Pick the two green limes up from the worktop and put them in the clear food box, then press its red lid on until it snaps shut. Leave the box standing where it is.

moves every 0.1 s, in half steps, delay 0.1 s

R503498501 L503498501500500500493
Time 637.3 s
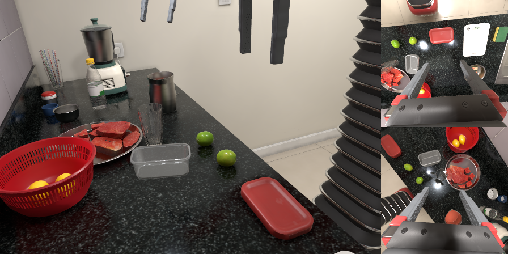C525 R471521487479590462407494536080e526479534 L525526370500600500534500406080e572464381

L495506510
L481520526499498503500
L464538547496494505500e473540532
Re496500498 L452552565494490509500e467556545
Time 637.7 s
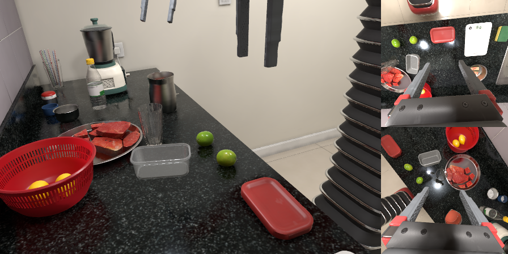C525 R471521487479590462407494536080e526479534 L522529372499600500535500406073e571465382

L443562578492486510500
L442570583493484512500
Re496500498 L444572587492484513500e469560570
Re496502498 L449572593492484513500e473560572
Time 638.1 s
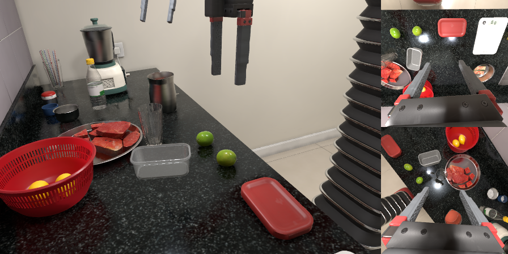C525 R471522487479590462407494536080e526479534 L512540385494600495543498410073e566474391

Re498502497 L457560583492486513500e479548566
Re496500498 L471544565495490510500e486538552
Re496498498 L481530551497492509500e490550547
L484526541497494509500e489574553
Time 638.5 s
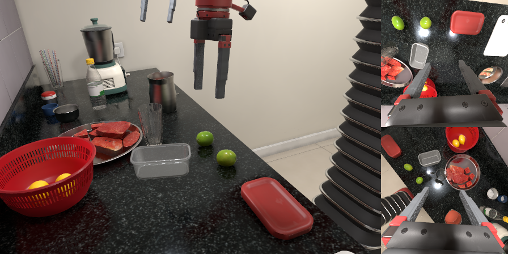C525 R471522487479590462407494536080e526479534 L504551400489599490550497414073e562485405

L487526539497494507500e484580563
L490534547496492505500e484584585
L490542557494490506500e484584604
L489550571493488507500e489578615
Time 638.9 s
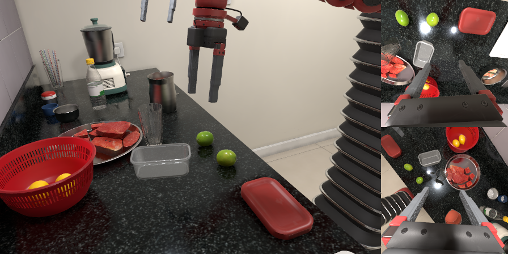C525 R471522487479590462407494536080e526479534 L501556407485598488554498416073e560496414

L491556585492486510500e497576626
L494562597490484511500e504576638
L501566604492484513500e511582648
L510570606490484511500e518586648
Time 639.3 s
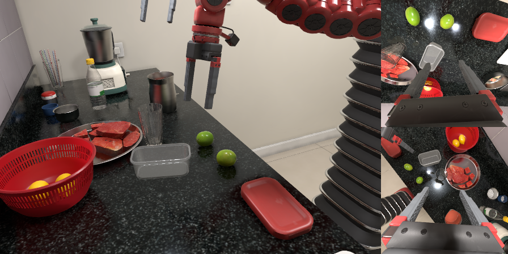C525 R471522487479590462407494536080e526479534 L499567422481597483561498421073e559510436

L518570605490484511500e526586638
L523568604489484512500e537576622
L527566600488484515500e548566607
L533566598490484514500e551558593
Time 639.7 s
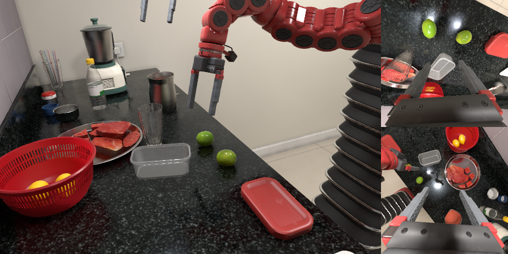C525 R471522487479590462407494536080e526479534 L501579441477594476569499428073e564524461

L532562589490486511500
L528558580492488510500
L521554558495492508500
L512550537
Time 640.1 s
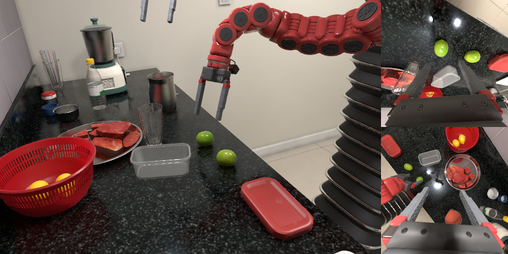C525 R471522487479590462407494536080e526479534 L507591457474591469575499434073e573534476

L504534517499498503500
hold
L503504501
hold
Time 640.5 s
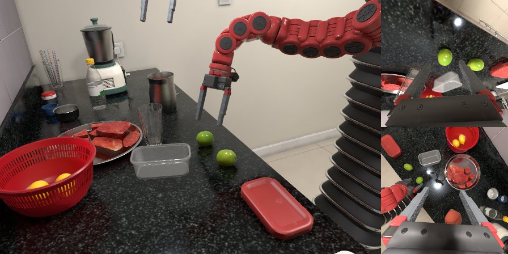C525 R471522487479590462407494536080e526479534 L507597460473591468576500435073e575538478

hold
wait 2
L503496498
L505494497
hold
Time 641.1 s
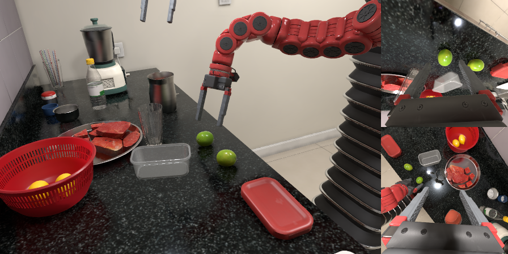C525 R471522487479590462407494536080e526479534 L507597460473591468576500435073e575538478

hold
hold
L496518491
L492540484
L489552479
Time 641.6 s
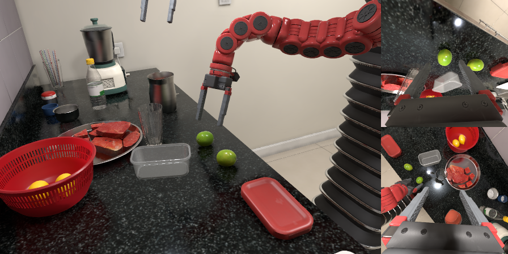C525 R471522487479590462407494536080e526479534 L507598460473591468576500435073e575538478

L490550480
L488542482
L491534487
L496520491
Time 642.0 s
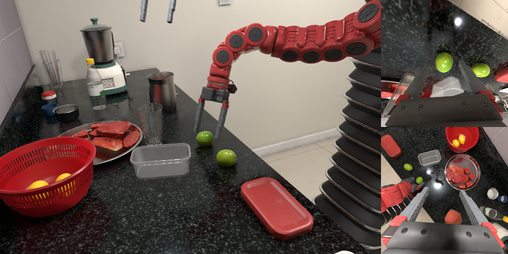C525 R471522487479590462407494536080e526479534 L505607456473591467576499435073e573542473

hold
hold
L502498499501500502497
hold
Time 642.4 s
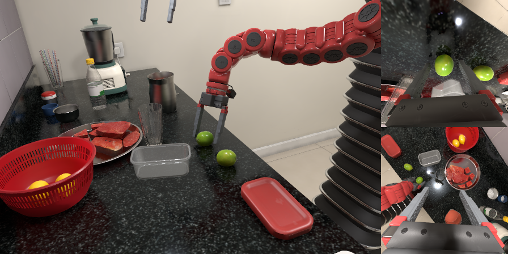C525 R471522487479590462407494536080e526479534 L504610455473591468576500435073e572544471

hold
L502496499500500500497
hold
L502496499500500500497
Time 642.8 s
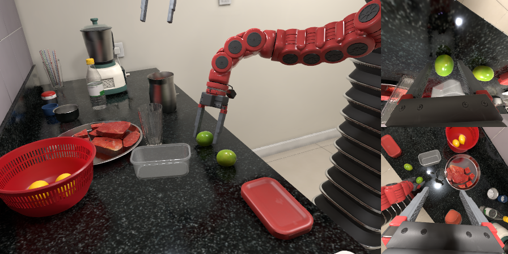C525 R471522487479590462407494536080e526479534 L504610455473591468576500435067e572544471

hold
L502498499500500500497
hold
L503498498500500500497
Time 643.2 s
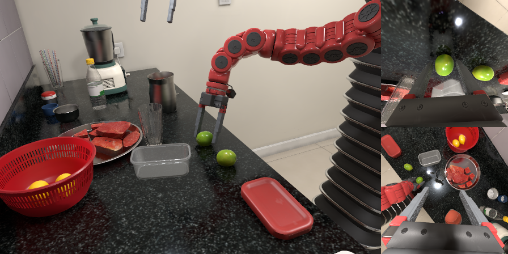C525 R471522487479590462407494536080e526479534 L504610455473591468576500435061e572543471

hold
L504496499501500502497
L503496501
L503496501500500500497
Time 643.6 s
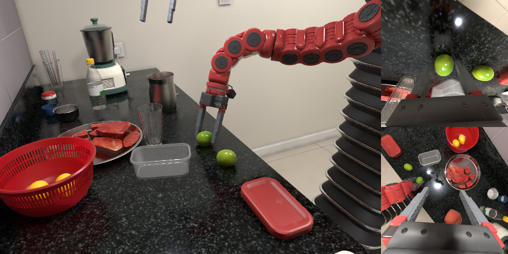C525 R471522487479590462407494536080e526479534 L504610455473591468576500435055e572544471

L502498499
L502498499500500500497
hold
L503498498500500500497
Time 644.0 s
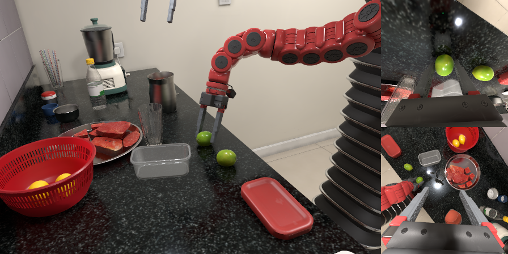C525 R471522487479590462407494536080e526479534 L504610455473591468576500435049e572543471

hold
L503496498500500500497
hold
L502498499500500500497
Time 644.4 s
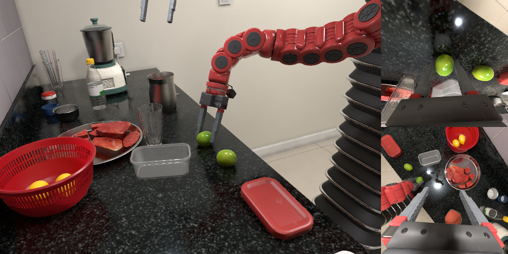C525 R471522487479590462407494536080e526479534 L504610455473591468576500435046e572544471

L502498499500500500497
L502496499500500500497
hold
L502498499501500502497
hold
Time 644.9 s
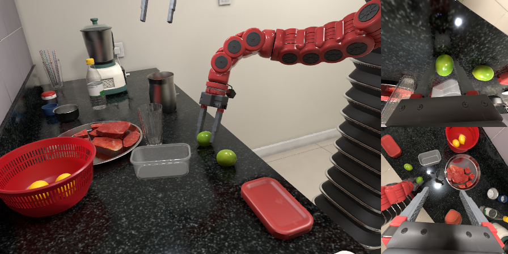C525 R471522487479590462407494536080e526479534 L504610455473591468576500435045e572543471

hold
L503474501499500503500
L500450500502498503500
L493426493508494512500
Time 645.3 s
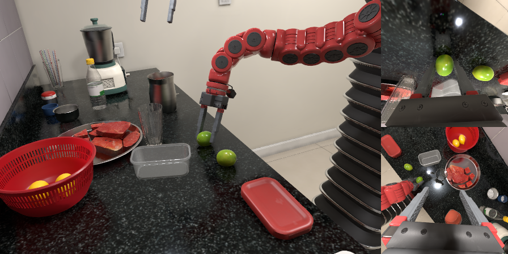C525 R471522487479590462407494536080e526479534 L504609455472591468576500435045e572543471

L485416481512490518500
L468424459515488523500
L450440435518486527500
L436458417519486528500
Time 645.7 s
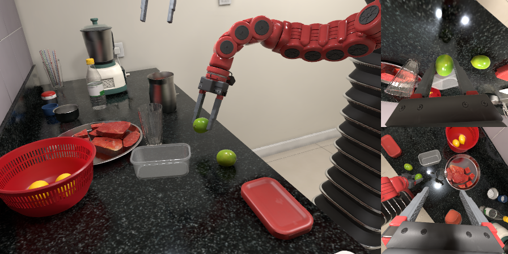C525 R471522487479590462407494536080e526479534 L499594451463589474579515440045e574539471

L431468409519486528500
L431472409519486528500
L433476412519486528500
L440478422518488527500
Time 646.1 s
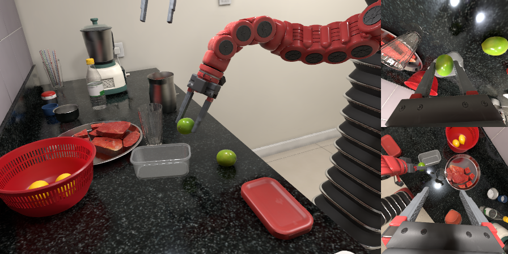C525 R471522487479590462407494536080e526479534 L487589435451585480580534450045e569539457

L446484432515490523500
L453496447511492517500
L460506461508496512500
L477506477
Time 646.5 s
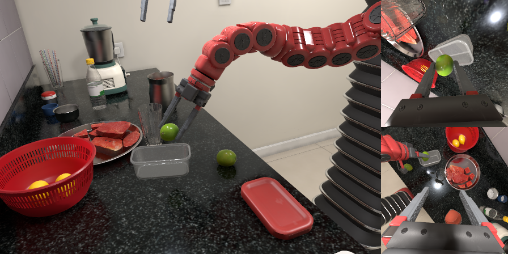C525 R471522487479590462407494536080e526479534 L478587425442580483578547458045e566539448

L493504493
hold
L504498502501500502500
hold
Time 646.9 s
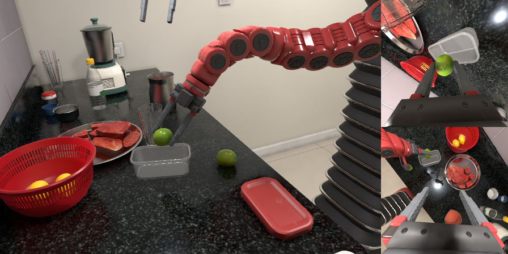C525 R471522487479590462407494536080e526479534 L474588422441579484577550459045e564539443

L500500500
L490514499
L480532499
L475544498
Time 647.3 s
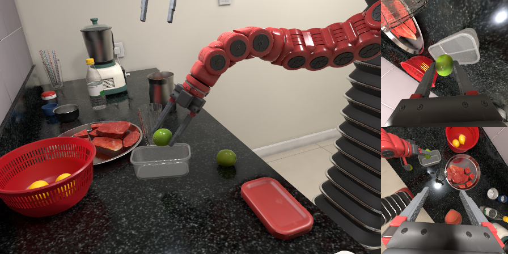C525 R471522487479590462407494536080e526479534 L474589422440579484577550460045e564539443

L473548496e472492456
L476548496
L478542495
L482536498
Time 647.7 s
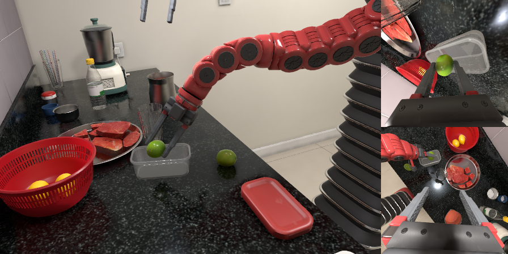C525 R471522487479590462407494536080e526479534 L468598422441579483577549459045e559539437

L484530498
L487526499
L491520497
hold
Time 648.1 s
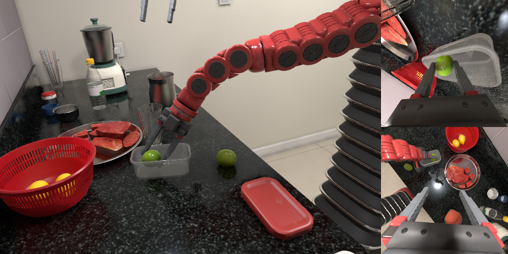C525 R471522487479590462407494536080e526479534 L464606422441579483577549460045e553536433

L502502499501500502508
hold
L504496499
hold
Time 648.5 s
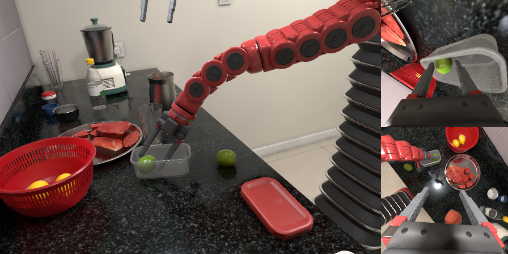C525 R471522487479590462407494536080e526479534 L463607422440578484576550460053e552536432

hold
hold
hold
hold
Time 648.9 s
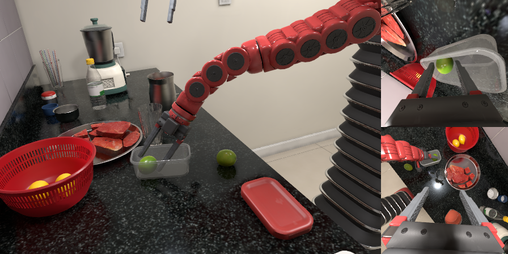C525 R471522487479590462407494536080e526479534 L463607422440578484576550460053e552536432

hold
hold
L518476502499502498500
L531452504
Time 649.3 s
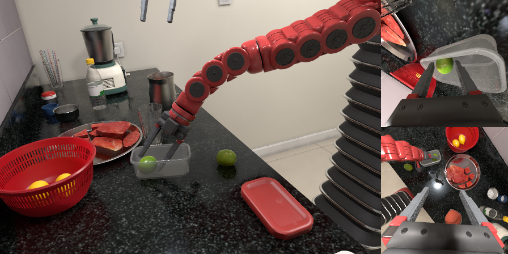C525 R471522487479590462407494536080e526479534 L464607422440578484576550459053e553536433

L546426501
L552410499501498502500
L558416498507488500500
L563432497512478497500
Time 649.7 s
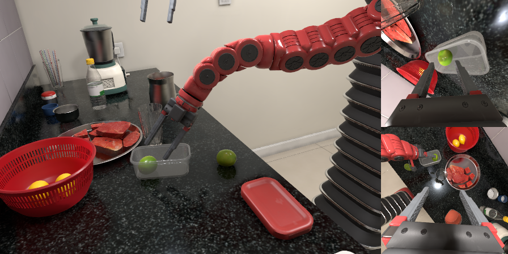C525 R471522487479590462407494536080e526479534 L470596423440579485576550459053e561539438

L564456499517468493500
L562476500522462493520
L558488501522460493500
L559494502522460493500
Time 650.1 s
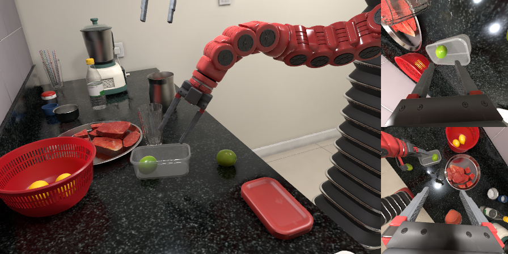C525 R471522487479590462407494536080e526479534 L481587423444581484582552477053e567538447

L560500504523460492500
L562502503524460494500
L558502505524460494500
L559502502524460494500
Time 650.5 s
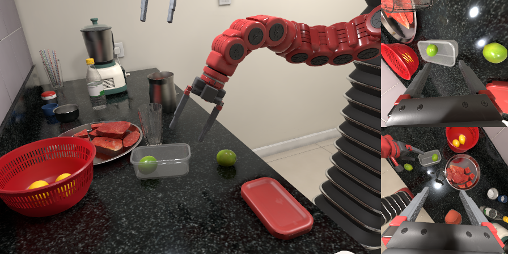C525 R471522487479590462407494536080e526479534 L493587423452586484586550509073e571538454

L560504504523460492500e512490514
L560504501523460492500e514486517
L560504504523460492500
L558504505524460494500
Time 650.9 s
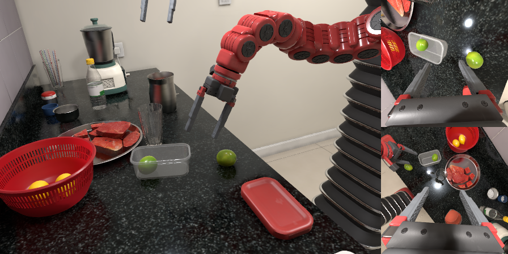C525 R471522487479590462407494536080e526479534 L502588424458590486584544533073e574536456

L558502505524460494500
L560502504524460494500
L559506507524460494500e511504502
L557510503523460492500e511510498
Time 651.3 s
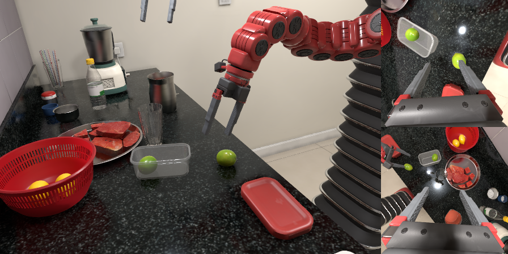C525 R471522487479590462407494536080e526479534 L512589425464593491574534558073e577535459

L550520503522466493500e513516494
L541530504517472493500
L527526501509482496500
hold
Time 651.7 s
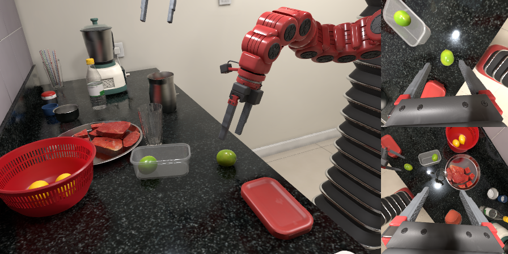C525 R471522487479590462407494536080e526479534 L521593426469595496560523576073e580538459

hold
hold
hold
hold
hold
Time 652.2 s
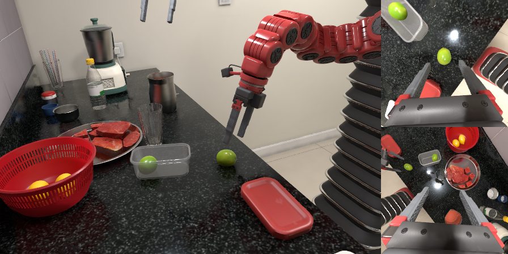C525 R471522487479590462407494536080e526479534 L522595426470595496558521579073e581538459

L501498497
hold
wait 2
L497516499
L492534498
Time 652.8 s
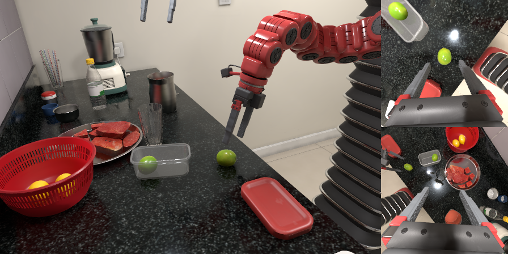C525 R471522487479590462407494536080e526479534 L522595426470595496558521579073e580538459

L487548499
L487550499
L490546499
L490540499
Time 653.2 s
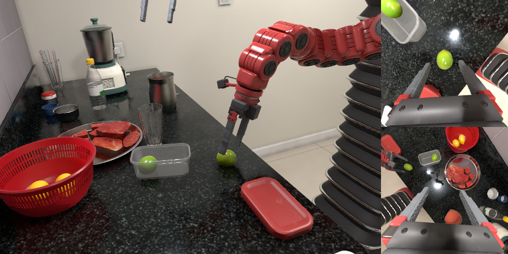C525 R471522487479590462407494536080e526479534 L519603426471596496557521579073e580542457

L494534502
L496528501
L498516501
L500506500501500502500
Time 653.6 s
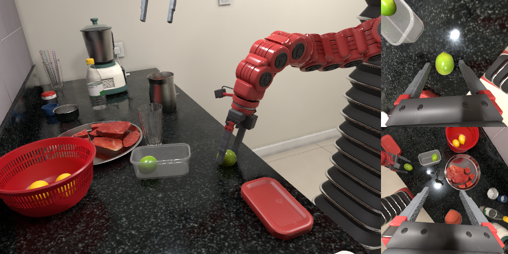C525 R471522487479590462407494536080e526479534 L517609426471595496557521579073e580545455

hold
L503498501501500502497
hold
hold
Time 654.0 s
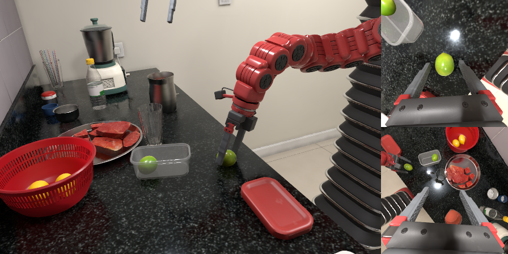C525 R471522487479590462407494536080e526479534 L517610426470595497557521579073e580546454

L503498501500500500497
hold
L503498501500500500497
hold
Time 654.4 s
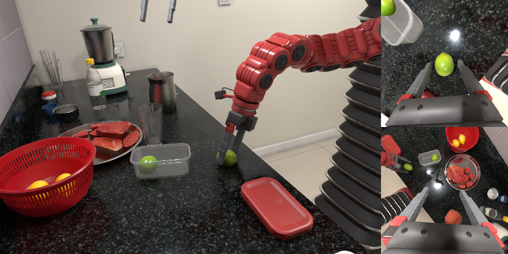C525 R471522487479590462407494536080e526479534 L517610426470595497557521579064e580546454

L502498499500500500497
hold
L503498498500500500497
hold
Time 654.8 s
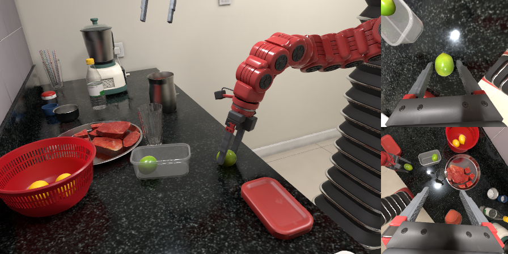C525 R471522487479590462407494536080e526479534 L517610426470595496557521579058e580546454

L503498501500500500497
hold
L502498499500500500497
hold
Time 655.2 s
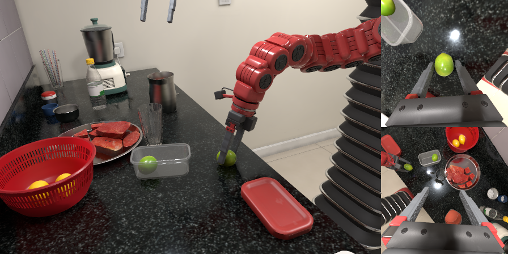C525 R471522487479590462407494536080e526479534 L517610426470595496557521579052e580546454

L503498498501500502497
hold
L503498501500500500497
hold
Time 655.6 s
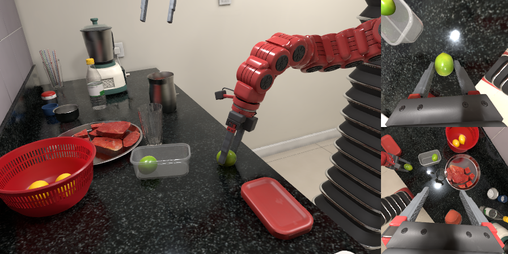C525 R471522487479590462407494536080e526479534 L517610426470595497557521579047e581546454

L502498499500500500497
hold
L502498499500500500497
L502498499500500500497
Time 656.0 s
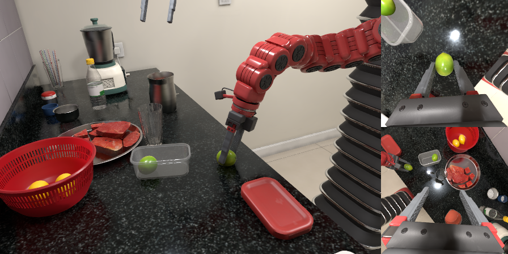C525 R471522487479590462407494536080e526479534 L517610426470595497557521579045e580546454

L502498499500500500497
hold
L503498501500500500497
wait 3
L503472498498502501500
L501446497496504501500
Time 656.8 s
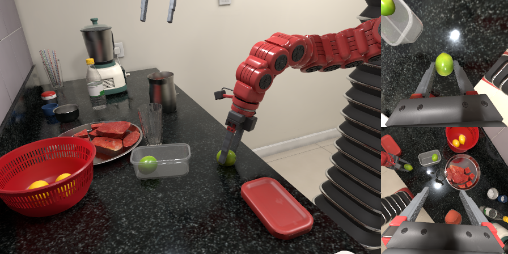C525 R471522487479590462407494536080e526479534 L517610426470595496557521579044e580546454

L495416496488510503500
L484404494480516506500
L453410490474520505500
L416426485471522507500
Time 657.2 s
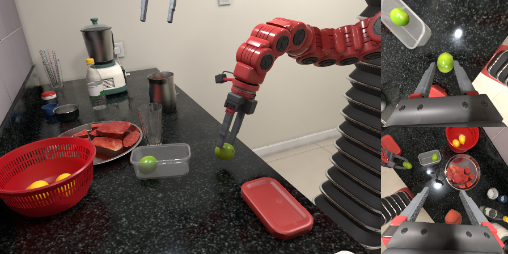C525 R471522487479590462407494536080e526479534 L516596426467594491562528573046e579541458

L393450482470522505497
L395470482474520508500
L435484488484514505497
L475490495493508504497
